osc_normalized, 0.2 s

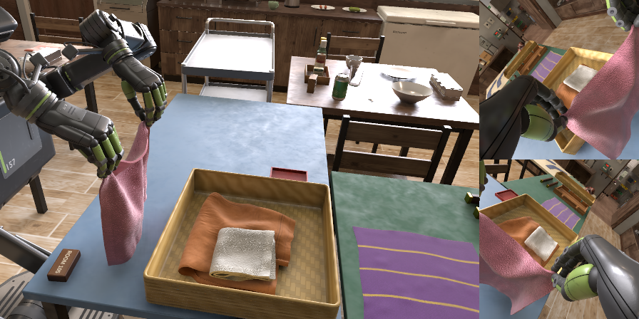R 431 -209 283, 10 12 -99, 98 15 12, 0, tips 15 44 121, 21 59 125, 4 55 123, -12 54 122, -28 56 109. L 441 -4 280, 14 -4 -99, -90 40 -14, 0, tips 15 -42 123, 21 -57 126, 4 -54 124, -12 -50 122, -28 -53 109. Base. Camera 738 -767 667, -9 85 -52, 99 13 5

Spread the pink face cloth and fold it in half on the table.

[0.030, 0.045, 0.121, -0.072, -0.060, -0.041, 1.00, 0.000, 0.000, 0.000, 0.000, 0.000, 0.000, 0.000, 0.000, 0.000, 0.000, 0.000, 0.000, 0.000, 0.000, 0.000, 0.020, 0.061, 0.123, -0.026, -0.008, 0.059, 1.00, 0.000, 0.000, 0.000, 0.000, 0.000, 0.000, 0.000, 0.000, 0.000, 0.000, 0.000, 0.000, 0.000, 0.000, 0.000, 0.000, 0.000, 0.000]
